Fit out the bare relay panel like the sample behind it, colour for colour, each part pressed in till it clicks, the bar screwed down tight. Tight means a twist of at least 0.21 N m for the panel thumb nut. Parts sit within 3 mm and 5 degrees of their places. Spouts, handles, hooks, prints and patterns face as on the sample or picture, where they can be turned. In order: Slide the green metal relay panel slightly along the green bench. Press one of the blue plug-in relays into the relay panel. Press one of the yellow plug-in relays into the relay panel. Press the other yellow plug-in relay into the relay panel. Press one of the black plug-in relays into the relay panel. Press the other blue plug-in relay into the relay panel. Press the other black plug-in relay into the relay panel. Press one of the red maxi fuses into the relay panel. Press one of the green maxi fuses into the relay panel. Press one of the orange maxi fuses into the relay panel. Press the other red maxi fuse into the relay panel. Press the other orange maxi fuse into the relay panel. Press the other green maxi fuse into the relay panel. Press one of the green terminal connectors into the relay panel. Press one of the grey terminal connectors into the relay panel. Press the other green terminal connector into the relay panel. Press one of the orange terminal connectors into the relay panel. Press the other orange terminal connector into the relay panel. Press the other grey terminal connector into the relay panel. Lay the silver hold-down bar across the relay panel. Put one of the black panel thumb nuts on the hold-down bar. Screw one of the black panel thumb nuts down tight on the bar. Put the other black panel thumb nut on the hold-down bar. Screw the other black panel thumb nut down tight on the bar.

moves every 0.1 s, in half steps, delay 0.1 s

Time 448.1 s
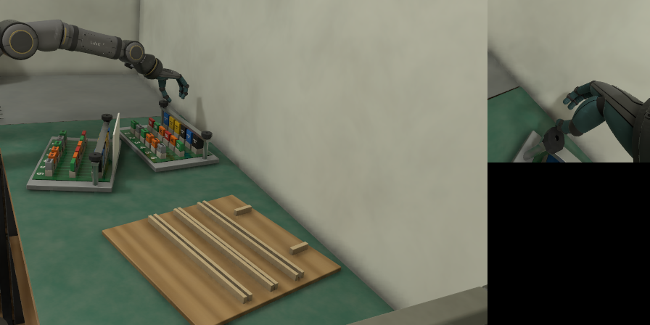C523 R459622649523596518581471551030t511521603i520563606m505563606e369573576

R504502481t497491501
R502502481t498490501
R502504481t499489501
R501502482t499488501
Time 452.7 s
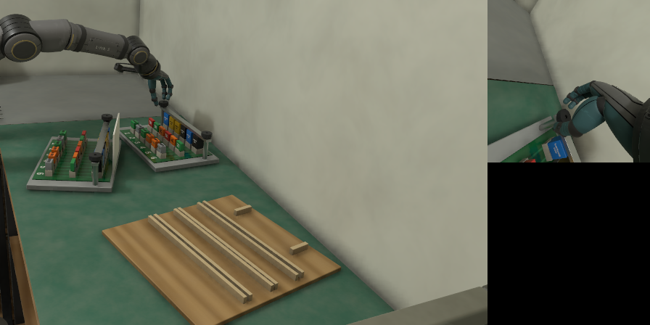C523 R450623644512599511540485590038t513514604i520564606m505564605e377574564

hold
hold
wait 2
R502502500t500501500i500499499m500499500
R504504499498500500500t500502500i500496499m500498500
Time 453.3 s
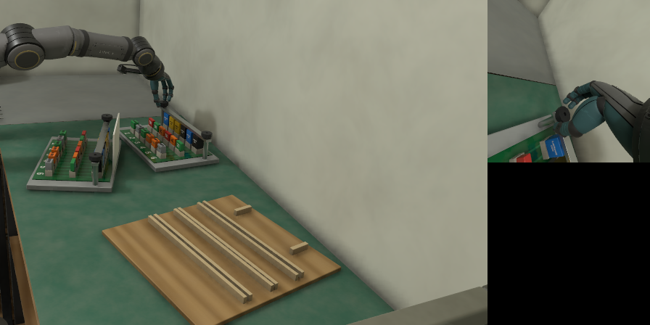C523 R451624644512599511538485591037t512514604i520564605m505564605e377575565

Rt500505500i500495500m500496500
Rm500496500
Rt500504500i500496500m500496500
Rt500504500i500495500m500496500
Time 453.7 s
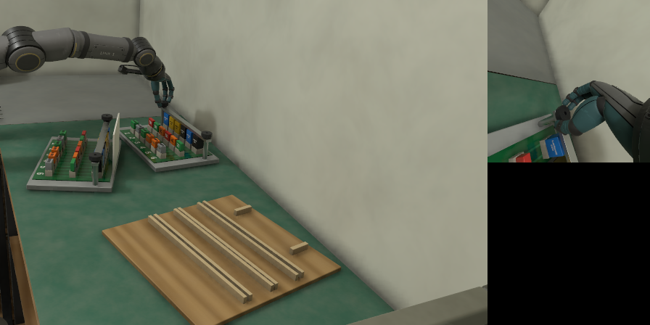C523 R451624644512599510538486592028t513519604i520559605m505560605e377577566

Ri500495500m500496500
Rt500499500i500496500m500496500
Rt500503500i500499500m500499500
Rt501512497i499495498m500496498
Rt502521494i499491497m500492497
Rt502523492i498489496m500490496
Ri498489497m500489496
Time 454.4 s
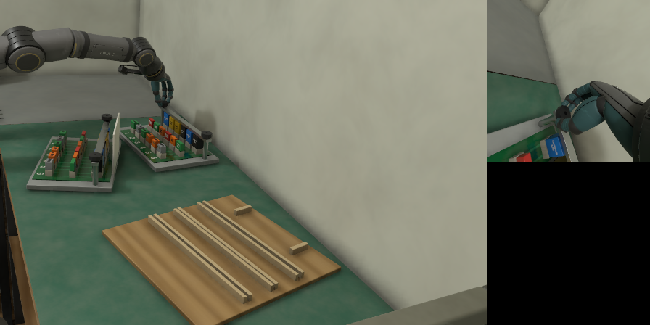C523 R451624644512599510538486592021t513522604i520555605m505557605e377577566

hold
R502500498
R502502500500502500500
R502504500502516500500
R502506500502530502500
R502506498505540503500
R502506498505544505500
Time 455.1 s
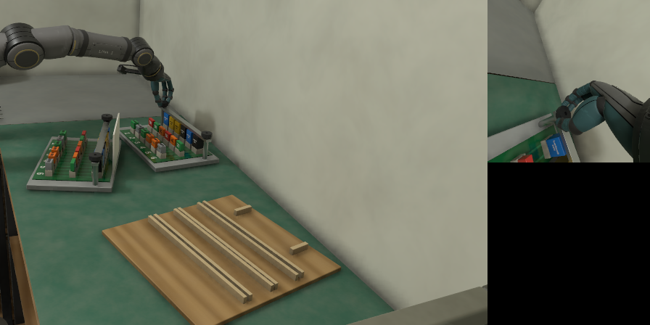C523 R451625644512599510547486587021t512522604i520555605m506557605e376572565

R504506497505544505500
R504504497505546505500
R504504497505546505500t506521494i499490497
R504504497505546505500
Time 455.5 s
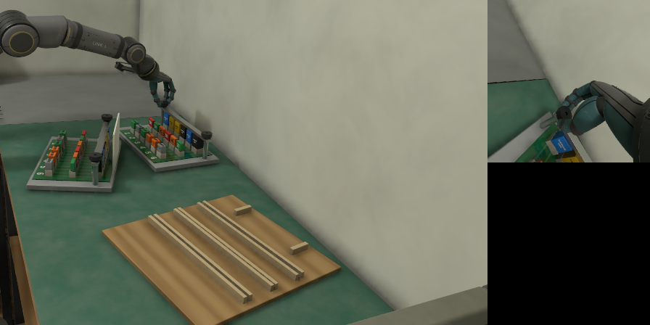C523 R451625644512599510568485572021t509522604i520554605m506557605e371567569

R503506495505546505500t508521493
R503506495505546503500
R503504495505546503500
R503504495505548503500t509521493m498487495
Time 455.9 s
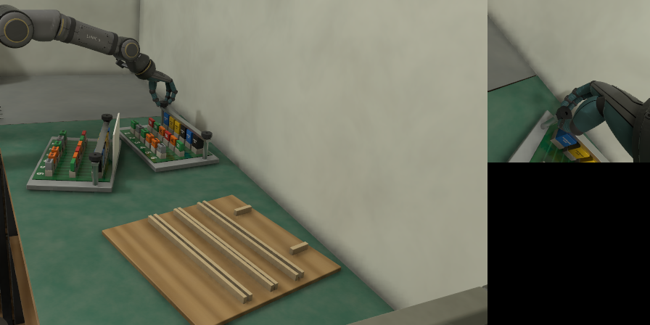C523 R451625644512599510584485552020t509523604i521554605m506558605e366565575

R503504495505548505500
R505504495505548505500
R505504493505546505500t511521493
R503504493505548505500
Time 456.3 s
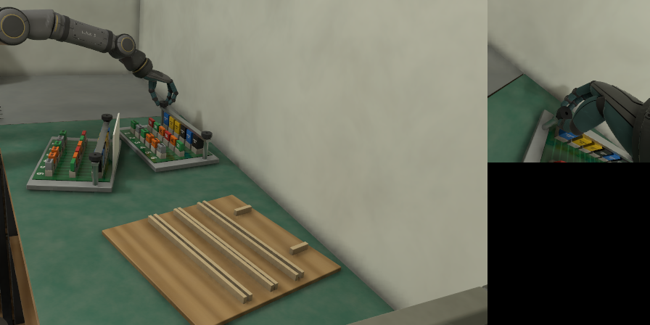C523 R451625645512599510595486527020t509523604i521553605m505558605e362569581

R503504493505548505500
R503504493505546503500
R503504493504532501500t512522492i496490496
hold
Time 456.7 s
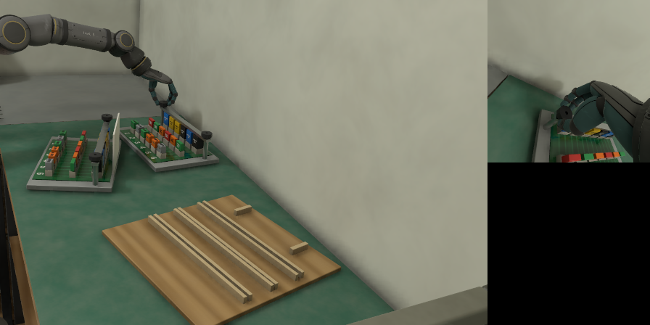C523 R451625645512599510599488502020t509523604i522553605m504558605e362576584

R503504493500508502500t513522492
hold
hold
Rt514522492
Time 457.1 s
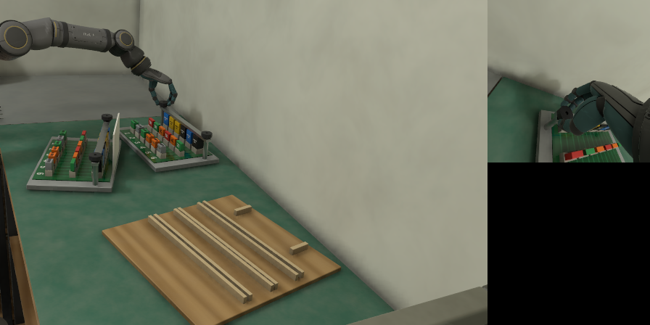C523 R451625645512599510599488498020t509523604i521553605m504558605e362577584

R502502491500502500500t511517495i497492497m500490496
R502502491498488498500t504506499i499497499m500497499
R503502493495476497500t499500500i500501500m500501500
R503500493495476497500t500499500i500501500m500501500
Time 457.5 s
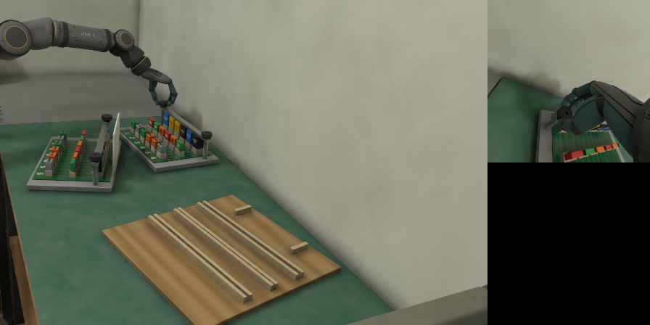C523 R451625645512599510599488502022t509522604i522554605m504558605e361574584

R503494493m500499500
R501472494m500501500
R497448493t499497500i500503500m500504500
R485420485t501490500i500511500m500510500
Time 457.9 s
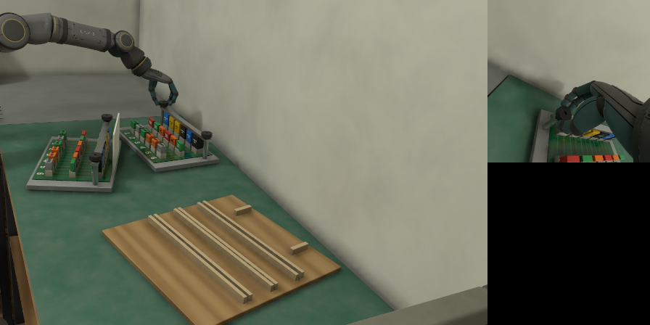C523 R451623644512599510599487511025t509520604i522556605m504559605e361570582

R473406477t502485500i499516500m501514500
R459402465t503489500i498513500m501509500
R447406457
R437416449i499502500
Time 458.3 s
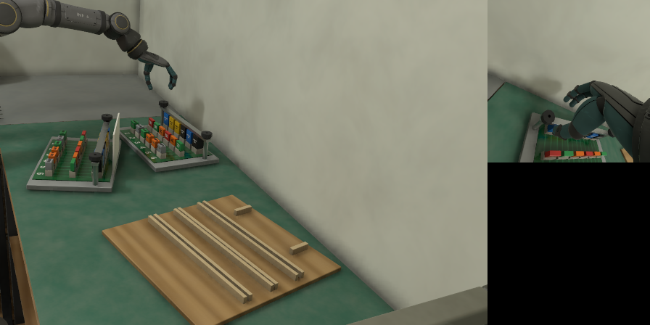C523 R447607640513599510599486511051t511508604i521571605m505572605e354555579

R433430446
R442466452t501500500
R456500464
R475518478
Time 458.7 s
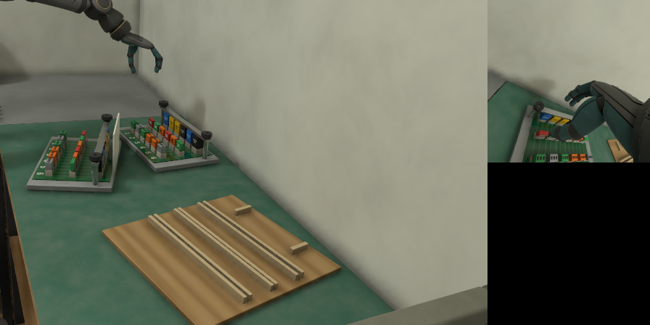C523 R436597632513599510598486511053t512507604i520572605m505572605e344542572

hold
hold
hold
hold
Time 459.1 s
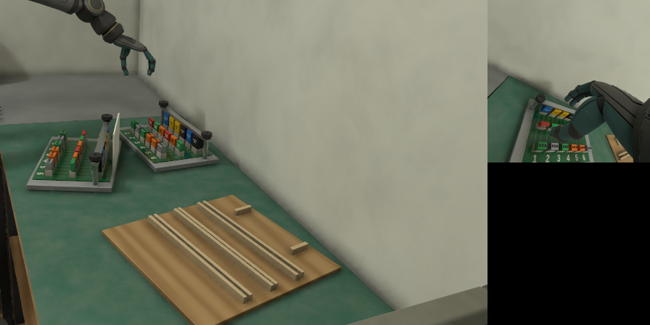C523 R434599630512599510599487511053t513507604i520572605m505572605e342541572

hold
hold
hold
hold
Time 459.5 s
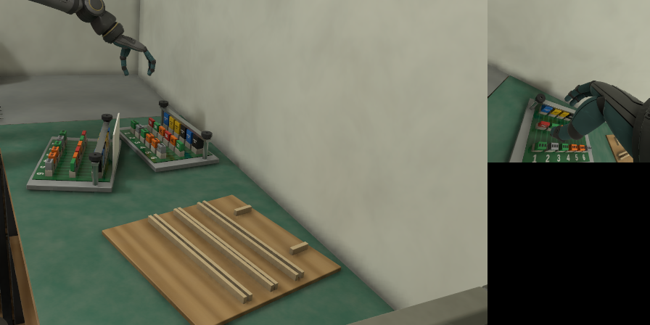C523 R434599630512599510599487511053t513507604i520572605m505572605e342541572

hold
hold
hold
hold
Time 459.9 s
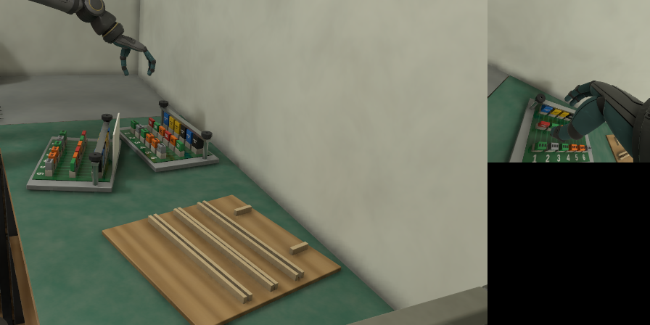C523 R434599630512599510599487511053t513507604i520572605m505572605e342541572

done
